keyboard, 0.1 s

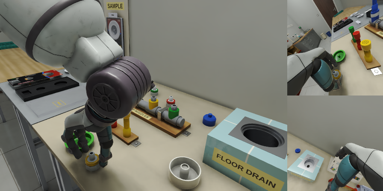R 309 24 228, 0 100 0, 77 0 64, 119, tips 21 -14 152, 30 130 154, 6 130 155. L -129 339 360, -1 100 1, 87 2 -50, 51, tips 22 -23 153, 34 -94 155, 9 -94 154. Base. Camera 379, 0 43 90, 100 0 0

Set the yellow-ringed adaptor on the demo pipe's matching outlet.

L> f4 w1 x14 thumb 0 -4 0 index 0 4 0 middle 0 4 0
